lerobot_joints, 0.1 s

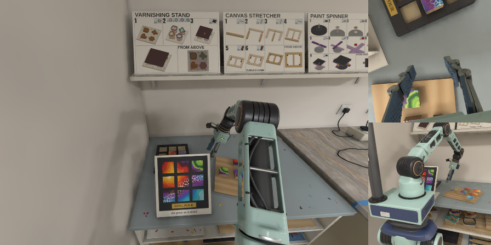R joints 18 52 3 70 18 61 -106, 640 -93 974, 6 30 -95, 99 -16 1, 68. Torso joints 426. Base. Camera 9 126 1585, 85 -8 -52, -9 -100 0
{"j1.pos": 18.1, "j2.pos": 52.1, "j3.pos": 2.6, "j4.pos": 69.7, "j5.pos": 18.0, "j6.pos": 61.4, "j7.pos": -106.5, "grip.pos": 49, "t1.pos": 426.1, "forward.pos": 0.0, "left.pos": 0.0, "turn_left.pos": 0.0}

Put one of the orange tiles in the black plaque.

{"j1.pos": 23.5, "j2.pos": 49.7, "j3.pos": 2.5, "j4.pos": 74.0, "j5.pos": 18.4, "j6.pos": 61.1, "j7.pos": -109.8, "grip.pos": 49, "t1.pos": 426.1, "forward.pos": -0.1, "left.pos": -0.2, "turn_left.pos": 0.0}
